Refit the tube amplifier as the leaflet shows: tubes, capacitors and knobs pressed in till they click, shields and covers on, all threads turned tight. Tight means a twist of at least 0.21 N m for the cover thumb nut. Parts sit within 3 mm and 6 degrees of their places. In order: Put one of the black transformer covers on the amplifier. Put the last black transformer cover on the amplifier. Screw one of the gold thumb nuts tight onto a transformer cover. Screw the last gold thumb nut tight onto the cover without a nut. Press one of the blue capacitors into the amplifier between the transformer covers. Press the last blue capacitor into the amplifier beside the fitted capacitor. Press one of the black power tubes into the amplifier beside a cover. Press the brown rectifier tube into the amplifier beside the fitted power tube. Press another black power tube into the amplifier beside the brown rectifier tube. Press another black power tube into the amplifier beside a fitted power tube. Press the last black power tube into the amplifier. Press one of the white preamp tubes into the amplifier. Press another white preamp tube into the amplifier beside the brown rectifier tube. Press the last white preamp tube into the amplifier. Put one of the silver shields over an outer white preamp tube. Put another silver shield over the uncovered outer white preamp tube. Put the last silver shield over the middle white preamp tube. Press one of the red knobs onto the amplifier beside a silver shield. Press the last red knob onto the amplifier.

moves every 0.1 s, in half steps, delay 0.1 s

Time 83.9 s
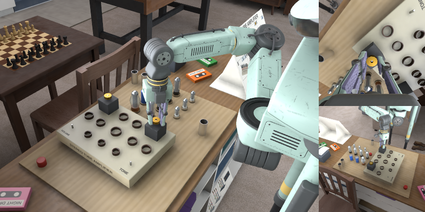C539 R506665439500600500401500486025e591608469

R502502502500620500500e504502500
R502502502500618500500e502506502
R502502502500618500500
R504502502500618500500e504502500
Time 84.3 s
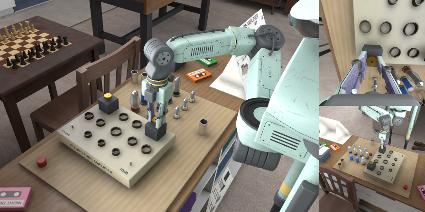C539 R505665439500600500423500564025e591608469

R504502502500620500500e502498498
R504502502500618500500e502506502
R504502500500618500500e502506502
R506502500500618500500e504504500
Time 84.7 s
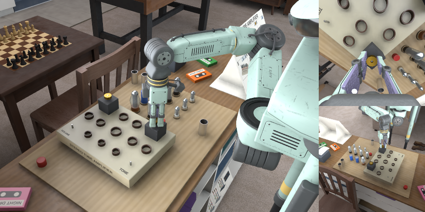C539 R505665439499600500496500600025e591608469

R506502500500618498500e500506502
R506502500500618498500e500500500
R504502500498620498500e500504502
R504502498498618498500e502492496
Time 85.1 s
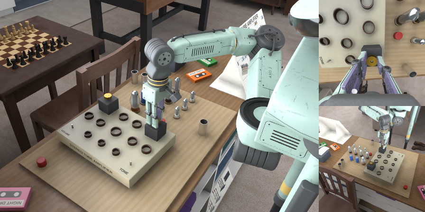C539 R505665439499600500571500570025e591608469

R504502498498620498500e502496498
R504502498498618500500e500504500
R504502498498616500500e502502500
R504502498498620500500e500508502
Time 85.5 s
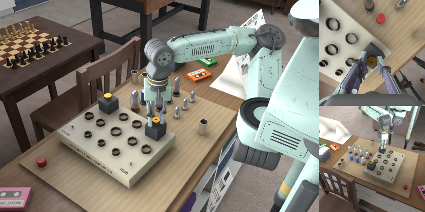C539 R506665439499600500600501505025e591607469

R502502498498618500500e500494496
R502502498498610500500
R502502498498572500500
hold
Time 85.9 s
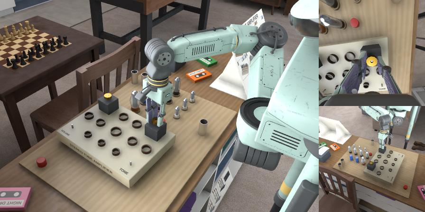C539 R506665439499600500571500429025e592605467

hold
R502502498500500500500
hold
hold
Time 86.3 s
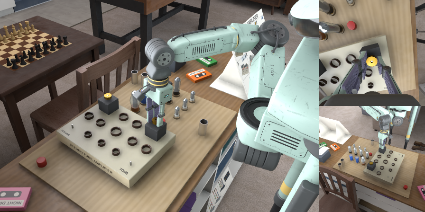C539 R506665439499600500561501421025e592603467

R500500500500500500500
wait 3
R500500498500496500511
R500502498500492500500
R500502498500480498500
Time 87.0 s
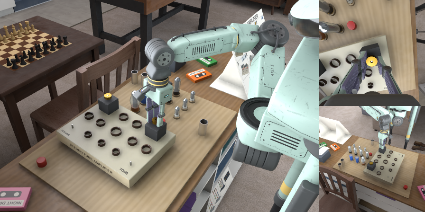C539 R506665439499600500562500422029e592604467

R500500500500464498500
R500500500500432500500
R500500500500404500500e495546520
R502502500500390500500
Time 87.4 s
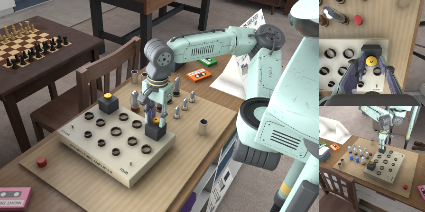C539 R506665439500600500580500440036e591608469

R500500500500386500500
R500500500500386500500e484550516
R500500502500386500500e494526508
R500500502502386500500e498506502
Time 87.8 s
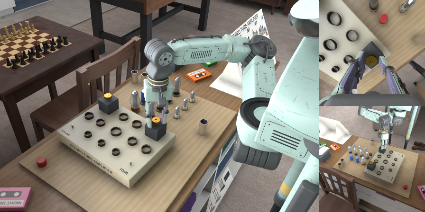C539 R506665439500600500597500525036e589619473

R502502500502388500500e502500500
R500502500500388500500e498502500
R500500500500386498500e500496500
R500500500500384500500e498500500
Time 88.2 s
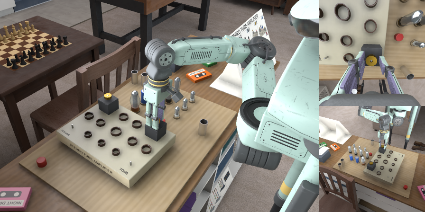C539 R506665439500600500549501587036e589620473

R500500500500384500500e502498500
R500500502500384500500e500502500
R498500502502386500500e502496500
R498500500500386500500e498498500
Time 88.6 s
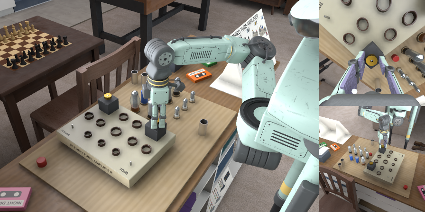C539 R506665439500600500471500596036e588620473

R500500500500386500500e502498500
R500500500500386500500e498502500
R500500500500386500500e500498500
R498500498500386500500e500502502
